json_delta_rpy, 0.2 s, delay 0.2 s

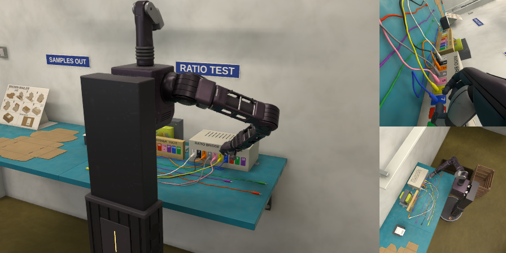R 503 -149 88, 51 7 -86, 20 96 19, 9, tips 14 24 90, 14 55 92, 6 36 62, -8 34 55, -18 33 50. Base. Camera -935 -717 724, 84 46 -30, 48 -88 0

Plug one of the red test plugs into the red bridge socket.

{"arm": {"position": {"x": -15.1, "y": -20.2, "z": 1.2}, "rotation": {"roll": -0.9, "pitch": 1.1, "yaw": -8.2}}}
